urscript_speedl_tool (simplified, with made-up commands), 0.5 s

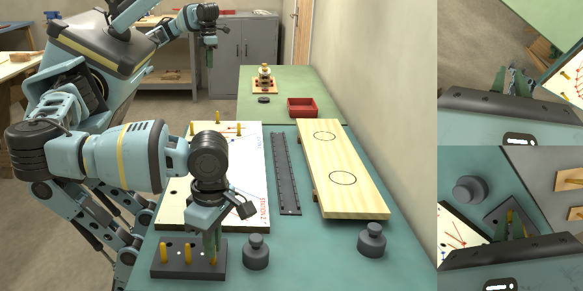R -24 503 548, 0 100 0, -48 0 -88, 11. L -49 383 1516, -1 100 0, 27 0 -96, 21. Base. Camera 1406, -1 45 89, 100 2 0

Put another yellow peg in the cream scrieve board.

right: speedl(in_tool([-0.006, -0.022, -0.067, 0.00, 0.00, -0.03]), a=5)
right: rq_move(254)
left: speedl(in_tool([0.000, 0.000, 0.000, 0.00, 0.00, 0.00]), a=5)
left: rq_move(207)
set_base([0.000, 0.000, 0.000])
